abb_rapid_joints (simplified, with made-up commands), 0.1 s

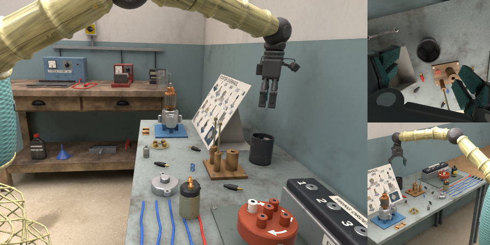R joints 126 27 17 52 -31 -76 49, 940 -508 219, 0 0 -100, -80 -60 0, 104. Torso joints 565. Base. Camera 242 -1065 392, 52 81 -29, 85 -53 3
MoveAbsJ [125.6,27.5,17.0,52.4,-30.7,-76.4,48.5], v10, fine, tool0;
g_MoveTo 104.1;
Set_torso [564.6];
Set_base [0.0,0.0,0.0];

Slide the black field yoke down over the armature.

MoveAbsJ [123.8,28.4,17.7,54.7,-32.0,-72.8,49.5], v300, fine, tool0;
